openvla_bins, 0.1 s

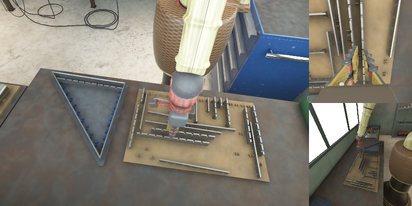R 67 104 692, -5 56 83, -13 82 -56, 12. Camera 714, 4 -56 -83

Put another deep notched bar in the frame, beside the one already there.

129 130 130 128 128 128 23
